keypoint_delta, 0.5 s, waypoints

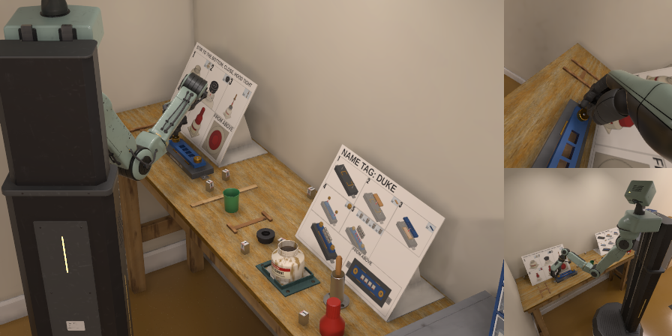R -262 1310 2392, 0 100 1, -50 -1 86, 0, tips 16 68 139, 31 73 150, 8 78 151, -14 49 80. Base. Camera 1366, 0 52 86, 100 0 0

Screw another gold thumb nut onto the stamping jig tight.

R502499491502500493498500501t504482510i500489499m500490499r500500499 B500500500
